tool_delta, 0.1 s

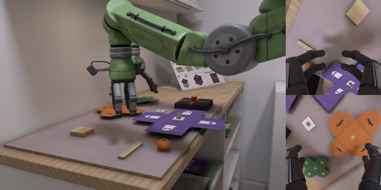R -40 187 1043, 0 100 0, -94 0 -34, 126, tips 18 -87 139, 18 87 139, -18 87 139, -18 -86 139. L -56 181 707, 1 100 1, -18 0 98, 38, tips 19 27 130, 18 -27 130, -18 -27 131, -18 27 130. Base. Camera 1124, 0 18 98, 100 2 0

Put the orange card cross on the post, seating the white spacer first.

R509523501499500500500t500500501i500500500m500500499r500500500 L525488498501501503501t500500500i500500500m500500500r500500500 B500500500
